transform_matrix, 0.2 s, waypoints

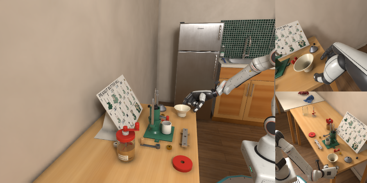R 515 -226 37, 45 65 -61, 82 -57 0, 45, tips 21 21 177, 21 112 178, 9 62 105, -14 57 94, -30 55 85. Base. Camera 545 945 568, 28 -90 -34, -96 -29 -1
matrix: 0.351 0.819 0.454 0.515 0.501 -0.574 0.648 -0.226 0.791 0.000 -0.612 0.037; gripper: 0.045; thumb: 0.021 0.021 0.177; index: 0.021 0.112 0.178; middle: 0.009 0.062 0.105; ring: -0.014 0.057 0.094; little: -0.030 0.055 0.085
base: 0.000 0.000 0.000

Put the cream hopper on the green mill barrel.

matrix: 0.352 0.819 0.453 0.516 0.501 -0.574 0.648 -0.225 0.791 -0.001 -0.612 0.037
